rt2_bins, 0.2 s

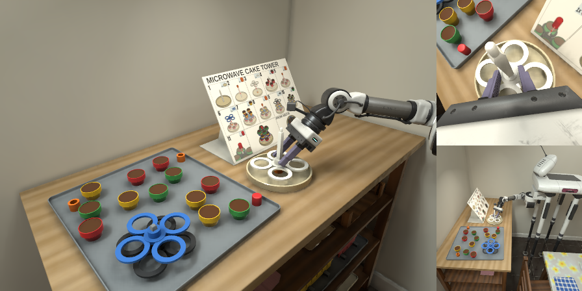R 632 9 57, 34 58 -74, 86 -51 1, 38. Base. Camera 179 615 482, 69 -56 -46, -65 -76 -4

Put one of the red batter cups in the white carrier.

0 129 129 141 128 128 128 103 128 128 128
